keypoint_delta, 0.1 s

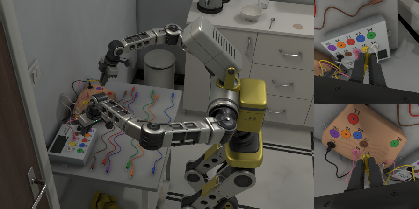R -254 1275 1643, -37 93 -6, 50 15 -85, 11. L -296 1278 1302, -38 92 11, -65 -18 -74, 11. Base. Camera 1436, 1 65 76, 100 -1 0

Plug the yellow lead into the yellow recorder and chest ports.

R471524499483490476470485491 L477524504490492526473486514 B500500500
